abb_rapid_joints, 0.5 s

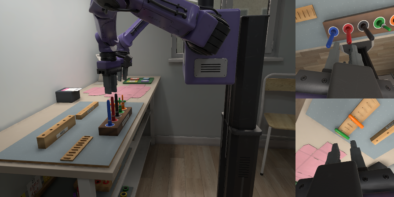R joints 147 37 19 119 -55 -59 -74, 467 -272 971, 13 -10 -99, 64 77 0, 26. L joints 119 29 61 113 -48 -81 74, 428 71 984, 0 0 -100, -39 -92 0, 24. Torso joints 777. Base. Camera 158 915 1183, 13 -96 -26, -99 -13 -3
T_ROB_R: MoveAbsJ [147.0,37.2,19.1,119.0,-54.6,-58.5,-74.5], vmax, fine, tool0;
T_ROB_R: g_MoveTo 25.8;
T_ROB_L: MoveAbsJ [118.6,29.2,60.9,112.5,-48.2,-80.9,73.8], vmax, fine, tool0;
T_ROB_L: g_MoveTo 24.5;
Set_torso [776.8];
Set_base [0.0,0.0,0.0];

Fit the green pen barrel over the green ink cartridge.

T_ROB_R: MoveAbsJ [144.9,43.0,11.3,125.2,-93.7,-45.8,-76.1], vmax, fine, tool0;
T_ROB_L: MoveAbsJ [118.6,29.1,61.0,112.4,-48.1,-81.0,73.6], vmax, fine, tool0;
